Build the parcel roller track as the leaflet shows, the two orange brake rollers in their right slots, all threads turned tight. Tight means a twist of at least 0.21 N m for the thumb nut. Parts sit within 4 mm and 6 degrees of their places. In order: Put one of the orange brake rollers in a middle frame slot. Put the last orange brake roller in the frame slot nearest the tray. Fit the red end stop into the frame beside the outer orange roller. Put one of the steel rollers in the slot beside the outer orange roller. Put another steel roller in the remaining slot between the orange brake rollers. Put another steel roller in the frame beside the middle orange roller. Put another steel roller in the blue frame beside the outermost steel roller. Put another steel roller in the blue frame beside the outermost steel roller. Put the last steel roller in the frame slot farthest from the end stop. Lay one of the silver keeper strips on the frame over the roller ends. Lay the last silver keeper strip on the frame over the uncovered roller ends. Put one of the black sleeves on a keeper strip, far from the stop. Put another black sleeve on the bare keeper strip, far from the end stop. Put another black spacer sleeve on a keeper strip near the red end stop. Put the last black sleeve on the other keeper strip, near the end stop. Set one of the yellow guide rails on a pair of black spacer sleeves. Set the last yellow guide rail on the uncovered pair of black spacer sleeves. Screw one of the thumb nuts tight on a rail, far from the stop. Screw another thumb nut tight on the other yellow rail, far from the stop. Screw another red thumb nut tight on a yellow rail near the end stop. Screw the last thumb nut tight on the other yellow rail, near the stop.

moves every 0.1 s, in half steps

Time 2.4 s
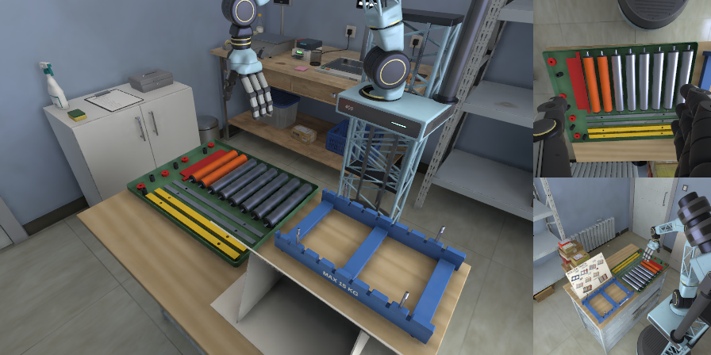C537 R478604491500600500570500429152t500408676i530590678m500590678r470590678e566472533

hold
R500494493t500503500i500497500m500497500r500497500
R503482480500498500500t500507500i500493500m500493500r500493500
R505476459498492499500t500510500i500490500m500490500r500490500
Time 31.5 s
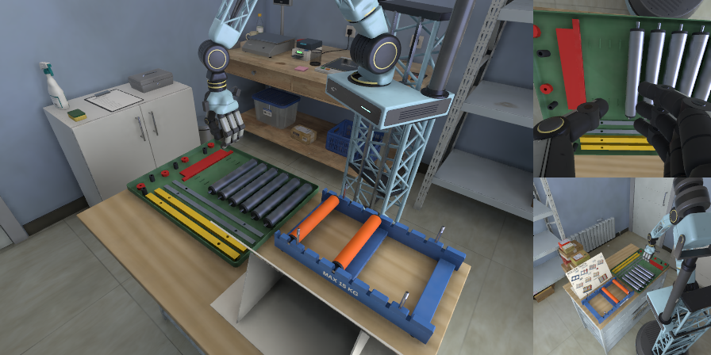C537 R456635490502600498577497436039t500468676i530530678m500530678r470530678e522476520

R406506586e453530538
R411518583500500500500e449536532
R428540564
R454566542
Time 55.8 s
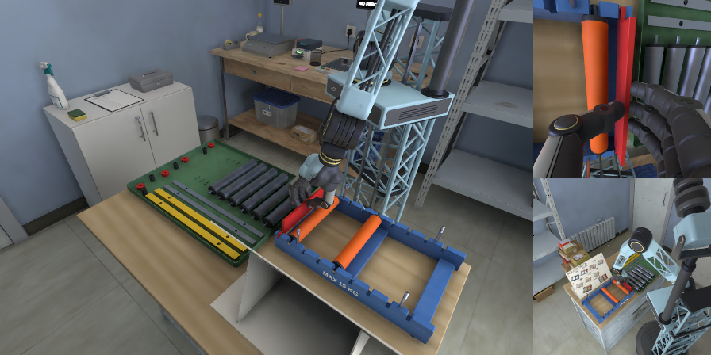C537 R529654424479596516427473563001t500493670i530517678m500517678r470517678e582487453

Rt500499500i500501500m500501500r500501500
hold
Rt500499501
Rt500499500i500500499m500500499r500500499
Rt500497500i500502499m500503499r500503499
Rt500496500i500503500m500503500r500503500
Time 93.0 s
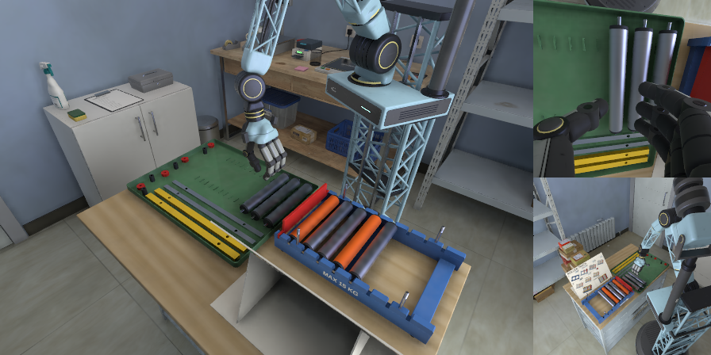C537 R495652460515598488576480438039t500468676i530531678m500530678r470531678e527478501

R502570500500500500500
R502552499
R500530498
hold
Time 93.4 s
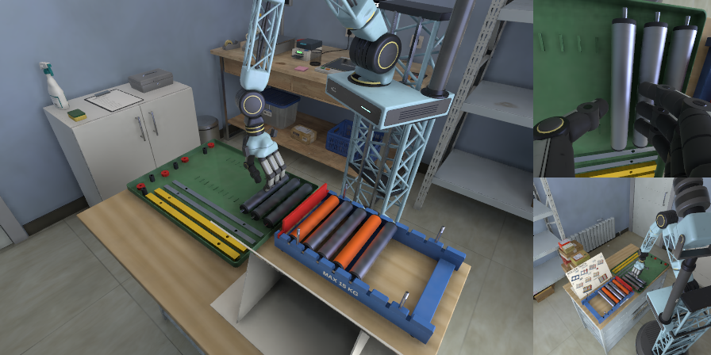C537 R495661460515598488576480438039t500468676i530531678m500530678r470531678e518487499

hold
R502498500
hold
R500506502
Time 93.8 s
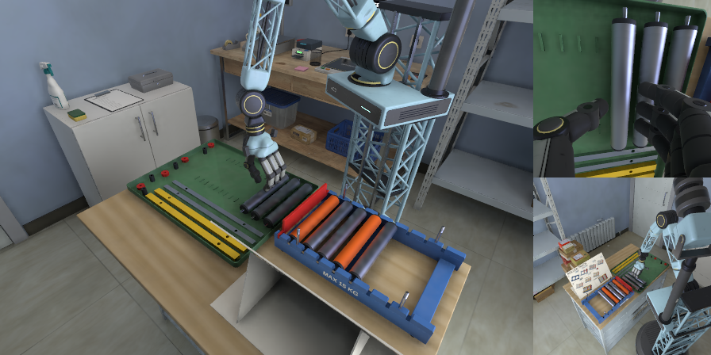C537 R495661460515598488576481438039t500468676i530531678m500530678r470531678e518487499

R498518501
R498530501
R500534500
R500532500
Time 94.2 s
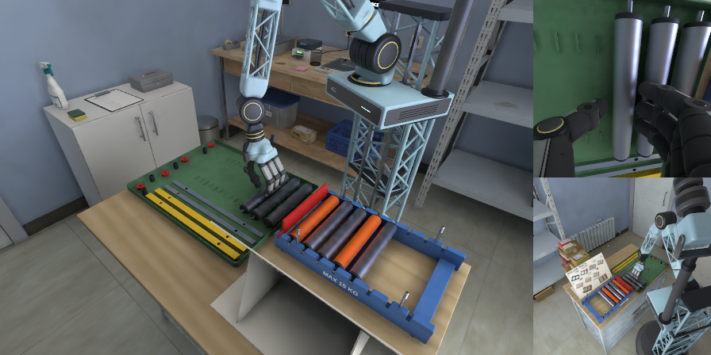C537 R495668460515598488576481438039t500468676i530531678m500530678r470531678e514491498

R500528502
R500520502
R500510502
hold
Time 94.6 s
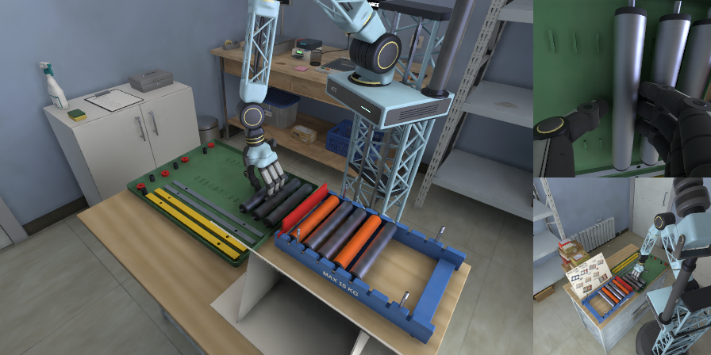C537 R495671460515598488576480438040t500468676i530531678m500531678r470531678e511494497

Rr500499500
Rt500502500i500501500m500501500r500501500
Rt500506500
Rt500509500
Rt500503499i500498500m500498500r500498500
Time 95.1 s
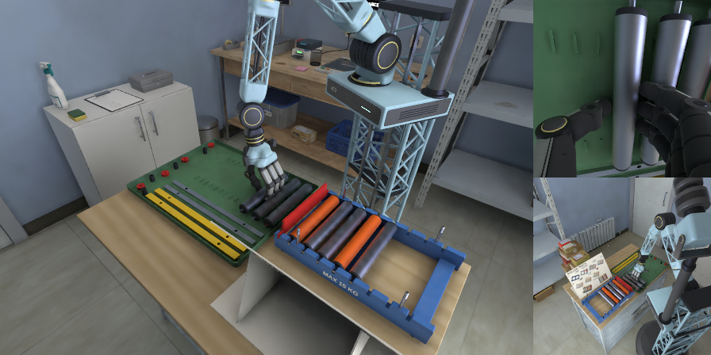C537 R495671460515598488576480438035t500474676i530532678m500532678r470532678e511494497

Rt500510496i500493499m500493499r500493499
Rt500518492i500487497m500487497r500488497
Rt500522490i500485496m500485496r500486496
Rt500520491
Rt500522491i500484496m500484496r500485496
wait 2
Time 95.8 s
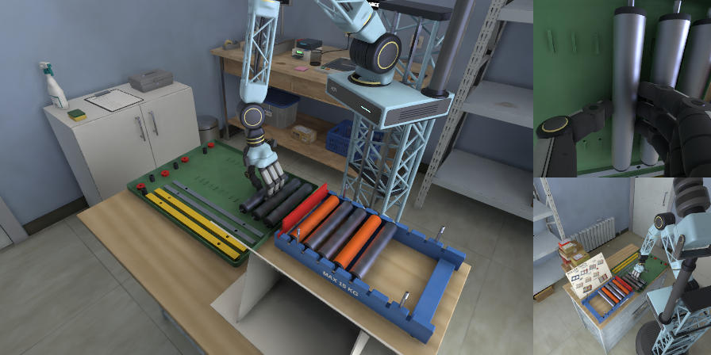C537 R495671460515598488576480438029t500477674i530528678m500529678r470529677e511494497

R500480502
R500454502
R500426500e553444511
R500402498e571432514
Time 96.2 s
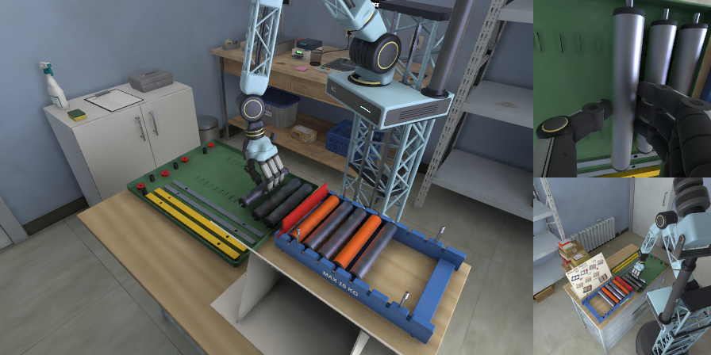C537 R495663460515598488576481438029t500476674i530527678m500528678r470528677e517487499

R506384493502500500500
R516378485503500503500
R545400460507500506500e593440509
R573430432512498509500e578460495
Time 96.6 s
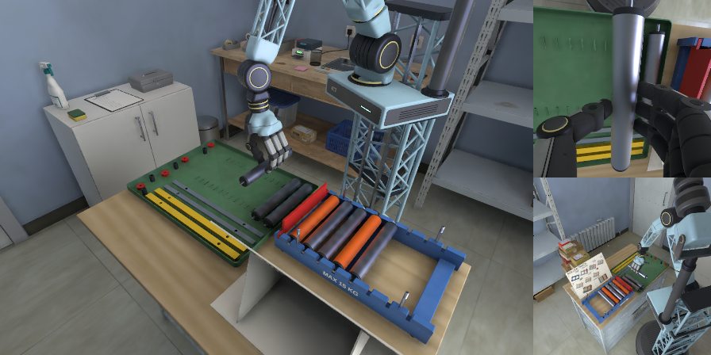C537 R500639456512599490576484437028t500476674i530527678m500527678r470528677e537472503

R585464416514498512500e561480472
R588486415514500512500e546496458
R589498417514500512500e537504450
R589498415513500514500e534510447
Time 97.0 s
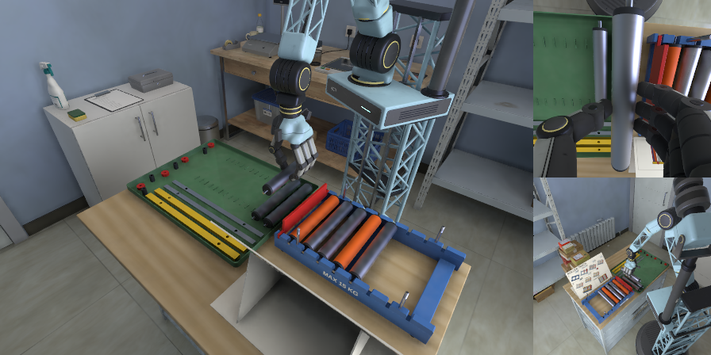C537 R518635439503600501577498437029t500476674i530527678m500527678r470528677e548469494

R592498412513500514500e527516443
R597498409515500514500e517524440
R595498410513500514500e507530440
R588498415511500513500e503534439
